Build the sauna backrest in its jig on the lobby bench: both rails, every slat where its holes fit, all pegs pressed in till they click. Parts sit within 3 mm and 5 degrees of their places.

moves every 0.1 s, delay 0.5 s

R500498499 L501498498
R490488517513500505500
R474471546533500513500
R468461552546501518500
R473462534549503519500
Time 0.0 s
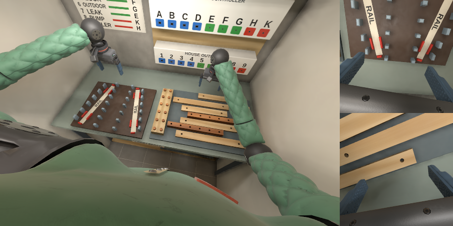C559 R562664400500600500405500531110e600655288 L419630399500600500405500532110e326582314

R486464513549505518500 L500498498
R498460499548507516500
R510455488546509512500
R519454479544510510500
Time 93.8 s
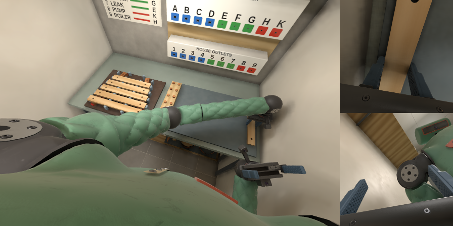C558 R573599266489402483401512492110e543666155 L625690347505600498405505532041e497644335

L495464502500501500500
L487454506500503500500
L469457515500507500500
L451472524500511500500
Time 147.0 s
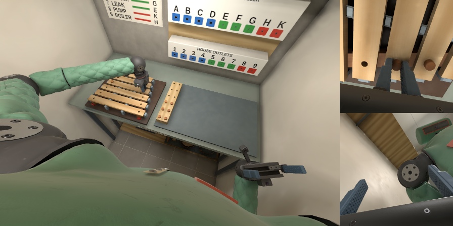C558 R574599266489402483401512492110e546666156 L455678409500600500533500594016e351600342

hold
hold
hold
hold
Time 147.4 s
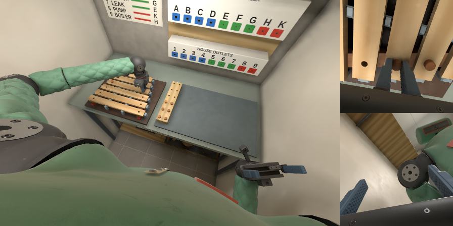C558 R574599266489402483401512492110e546666155 L455678408500600500533500594016e351600341

hold
hold
hold
L501494498
L502486497
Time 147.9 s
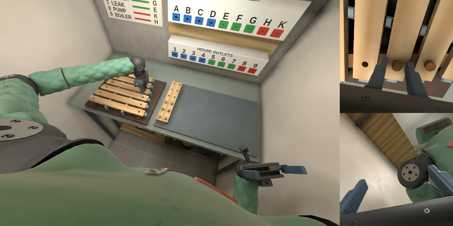C558 R574599266489402483401512492110e546666155 L455678408500600500533500594032e351600341

L512481492
L529481483
L546486474
L555494468
L558501466e534524517
L558504466
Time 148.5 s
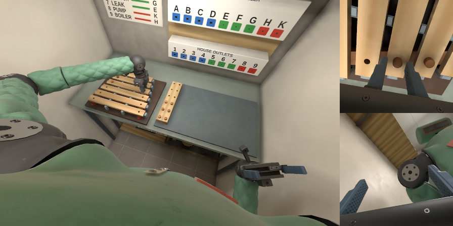C558 R574599266489402483401512492110e546666155 L457674407500600500533500595032e351599342

L550508471
L534515480
L519519488
L508519493
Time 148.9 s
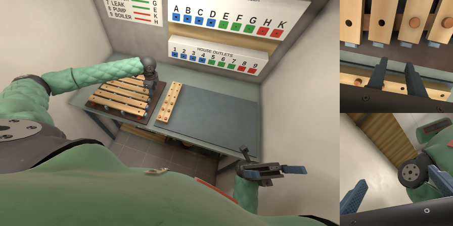C558 R574599266489402483401512492110e546666155 L477671395500600500533500595032e361607348

L501513497
L500506499
hold
hold
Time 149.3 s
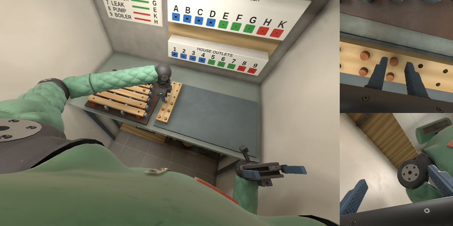C558 R574599266489402483401512492110e545666155 L492677386500600500533500594032e372616351

hold
L501498499500500500468
hold
hold
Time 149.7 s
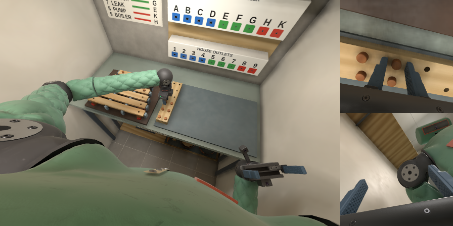C558 R574599266489402483401512492110e545666155 L493681386500600500533500594032e373617350

hold
hold
hold
hold
hold
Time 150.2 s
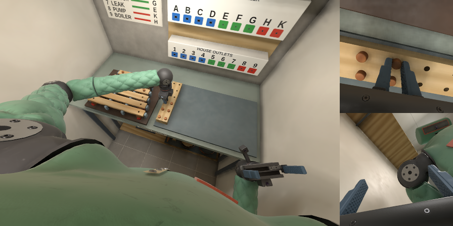C558 R574599266489402483401512492110e545666155 L493681386500600500533500594016e372617350

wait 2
L500494499
L500486499
L501475499
L501464499
L490461501
L470464507
L451474513
L439487516
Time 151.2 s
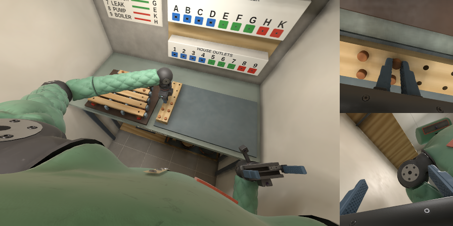C558 R574599266489402483401512492110e545666155 L493677386501600500533500594015e372616351

L435496517
L435499517
L436499518
L435500518e464465475
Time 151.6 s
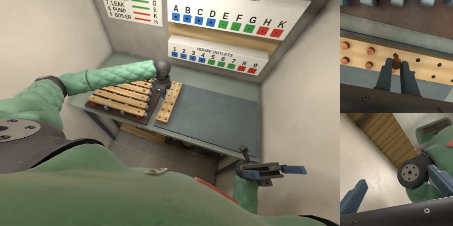C558 R574599266489402483401512492110e545666154 L485663388500600500533500594015e362606349

L436499517
L436498518501500501500
L436499517
L434499518
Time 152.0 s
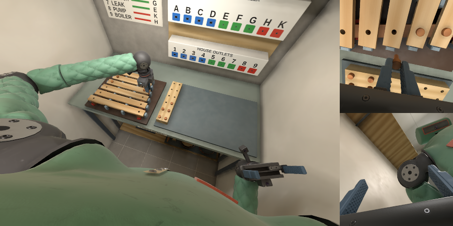C558 R574598266489402483401512492110e546666155 L459662396501600500533500594015e345593339

L436499517
L435499517
L437500517
L441500516
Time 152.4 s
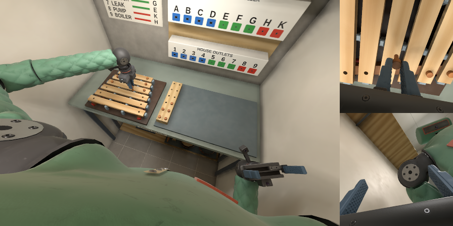C558 R574599266489402483401512492110e546666155 L432663404500600500533500594015e332580328

L456504511
L473508507
L488509502
L497504500
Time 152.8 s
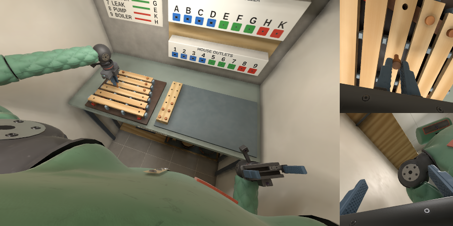C558 R575599266489402483401512492110e546666155 L405663412500600500533500595015e325569320

hold
hold
hold
L501501498
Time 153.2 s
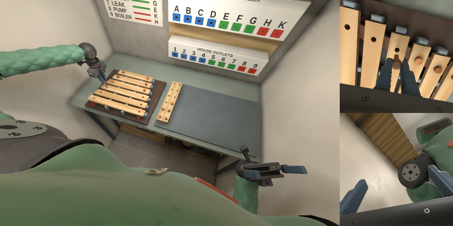C558 R575599266489402483401512492110e547666155 L389666416500600500533500595015e324567318

L502505499
L502510499
L501514499
L501516498
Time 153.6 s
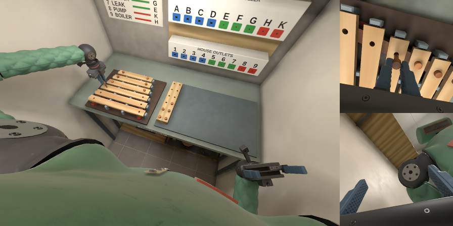C558 R575599266489402483401512492110e547666155 L389667416500600500533500595015e324567318

L500516498
L500518498
L500519499
L500517499
